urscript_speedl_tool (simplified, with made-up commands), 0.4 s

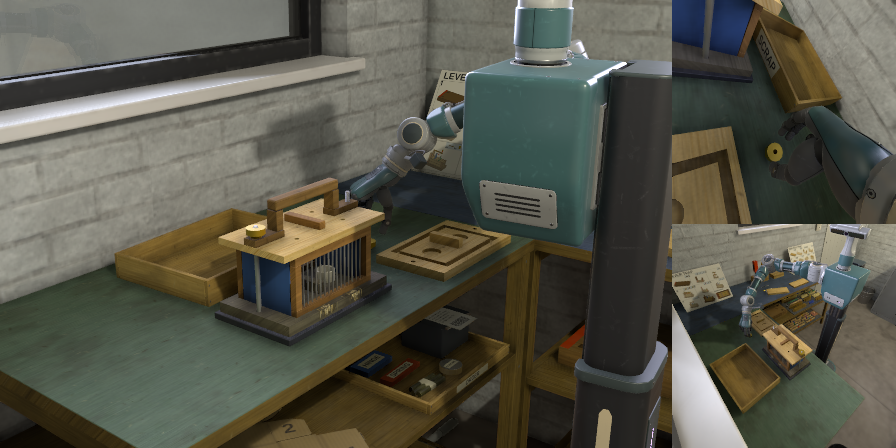R 64 592 1667, 0 100 1, -99 1 -12, 44, tips 15 18 124, 23 76 126, 6 76 126, -10 40 66, -21 40 59. Base. Camera 1486, 0 33 94, 100 1 0

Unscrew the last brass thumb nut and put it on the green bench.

speedl(in_tool([-0.002, -0.001, -0.099, 0.00, 0.00, 0.00]), a=5)
rq_move(156)
set_thumb([0.000, 0.009, 0.000])
set_index([0.000, -0.007, 0.000])
set_middle([0.000, -0.007, -0.001])
set_ring([0.000, 0.000, 0.000])
set_little([0.000, 0.000, 0.000])
set_base([0.000, 0.000, 0.000])
